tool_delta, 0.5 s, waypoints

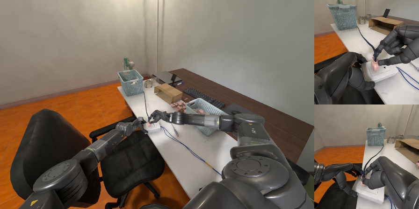R -36 556 507, -68 73 -6, -27 -17 95, 2, tips 15 35 124, 16 61 127, 6 44 71, -10 40 63, -21 39 57. L -71 615 496, 58 80 14, 24 0 -97, 65, tips 16 -8 124, 21 -88 125, 4 -88 125, -12 -85 122, -27 -84 109. Camera 646, 1 63 78, 100 -2 0

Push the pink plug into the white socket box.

R503501494504499503498t500501500i500497498m500499503r500499502l500499502 L499499501500500500485t500474497i499514499m500507500r501503500
